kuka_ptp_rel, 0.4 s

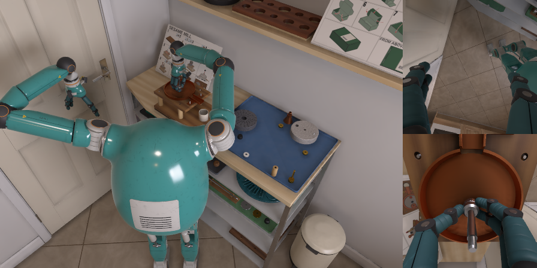R joints 113 33 -95 65 -66 82 89, 544 -37 145, -1 0 -100, -79 61 1, 17, tips 0 -18 145, 12 17 147, -12 15 147. L joints 80 121 -49 131 -57 94 -74, 252 378 239, 0 -1 -100, -35 -94 1, 126, tips 0 75 145, 12 -74 147, -12 -74 147. Torso joints 480. Base. Camera -797 -186 1198, 69 2 -73, 2 -100 0

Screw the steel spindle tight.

R: PTP_REL {A1 2.43, A2 0.23, A3 1.18, A4 -1.98, A5 1.39, A6 3.44, A7 -1.03}
R: GRIP(29.4)
R: SET_thumb({thumb_x 0.0, thumb_y -8.1, thumb_z 0.4})
R: SET_index({index_x 0.0, index_y 8.0, index_z 0.5})
R: SET_middle({middle_x 0.0, middle_y 9.1, middle_z 0.6})
L: PTP_REL {A1 -0.04, A2 -0.06, A3 -0.05, A4 -0.08, A5 -0.06, A6 0.00, A7 -0.05}
